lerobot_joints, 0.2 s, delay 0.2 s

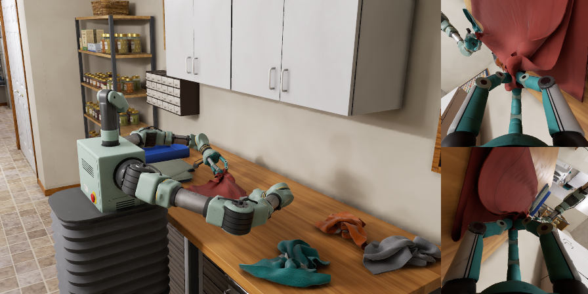R joints 72 62 -77 89 -60 77 80, 494 -220 72, -1 88 -48, 2 48 88, 3, tips 0 -12 143, 7 2 143, -8 2 144. L joints 85 38 -95 60 -46 79 69, 614 136 82, 0 -90 -44, -2 44 -90, 5, tips 0 8 145, 7 -8 145, -13 -2 144. Torso joints 389. Base. Camera -447 -1469 765, 53 80 -28, 84 -55 1
{"right_j1.pos": 71.6, "right_j2.pos": 61.8, "right_j3.pos": -76.8, "right_j4.pos": 89.3, "right_j5.pos": -60.3, "right_j6.pos": 77.4, "right_j7.pos": 79.7, "right_grip.pos": 2, "right_thumb_x.pos": 0.0, "right_thumb_y.pos": -12.3, "right_thumb_z.pos": 143.1, "right_index_x.pos": 6.8, "right_index_y.pos": 2.5, "right_index_z.pos": 142.8, "right_middle_x.pos": -8.2, "right_middle_y.pos": 1.7, "right_middle_z.pos": 144.1, "left_j1.pos": 84.9, "left_j2.pos": 38.4, "left_j3.pos": -95.4, "left_j4.pos": 59.5, "left_j5.pos": -46.1, "left_j6.pos": 79.2, "left_j7.pos": 69.4, "left_grip.pos": 4, "left_thumb_x.pos": 0.0, "left_thumb_y.pos": 8.3, "left_thumb_z.pos": 144.9, "left_index_x.pos": 6.9, "left_index_y.pos": -7.7, "left_index_z.pos": 145.1, "left_middle_x.pos": -13.3, "left_middle_y.pos": -2.5, "left_middle_z.pos": 144.0, "t1.pos": 389.3, "forward.pos": 0.0, "left.pos": 0.0, "turn_left.pos": 0.0}

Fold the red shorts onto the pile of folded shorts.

{"right_j1.pos": 72.1, "right_j2.pos": 62.6, "right_j3.pos": -76.8, "right_j4.pos": 91.1, "right_j5.pos": -61.7, "right_j6.pos": 76.7, "right_j7.pos": 65.6, "right_grip.pos": 14, "right_thumb_x.pos": 0.0, "right_thumb_y.pos": 7.5, "right_thumb_z.pos": 130.5, "right_index_x.pos": -19.7, "right_index_y.pos": -11.8, "right_index_z.pos": 120.3, "right_middle_x.pos": 20.7, "right_middle_y.pos": -12.2, "right_middle_z.pos": 119.6, "left_j1.pos": 84.4, "left_j2.pos": 39.4, "left_j3.pos": -93.2, "left_j4.pos": 61.9, "left_j5.pos": -49.2, "left_j6.pos": 78.3, "left_j7.pos": 56.4, "left_grip.pos": 17, "left_thumb_x.pos": 0.0, "left_thumb_y.pos": -15.8, "left_thumb_z.pos": 128.2, "left_index_x.pos": -22.5, "left_index_y.pos": 12.6, "left_index_z.pos": 118.1, "left_middle_x.pos": 17.0, "left_middle_y.pos": 10.4, "left_middle_z.pos": 121.1, "t1.pos": 389.0, "forward.pos": 0.1, "left.pos": 0.0, "turn_left.pos": 0.0}
